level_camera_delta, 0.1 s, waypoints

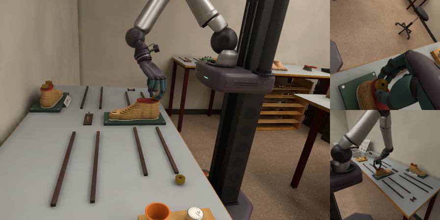R -12 271 870, 0 100 0, 78 0 -62, 17, tips 15 29 124, 24 62 126, 6 62 125, -10 40 61, -21 39 55. Base. Camera 378, 3 35 93, 100 -10 0

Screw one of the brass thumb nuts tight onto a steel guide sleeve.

R499500501500570500486t502516495i498489497m500490496r500500498l500500499 B501500500
